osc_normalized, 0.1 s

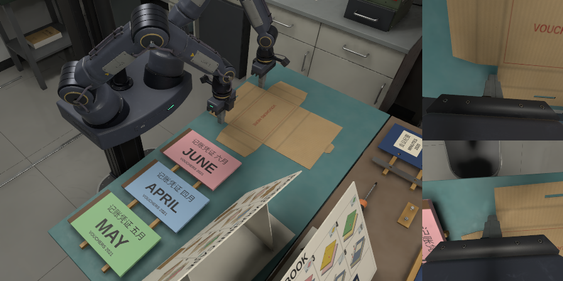R 355 152 12, 0 0 -100, -3 100 -1, 0. L 344 425 12, 1 1 -100, 4 -100 -1, 0. Base. Camera 935 -561 902, -45 51 -74, 75 66 0

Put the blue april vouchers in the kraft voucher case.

[0.000, 0.000, 0.000, 0.004, 0.000, 0.005, 1.00, -0.002, 0.002, -0.002, 0.000, 0.000, 0.000, 1.00, 0.000, 0.000, 0.000]
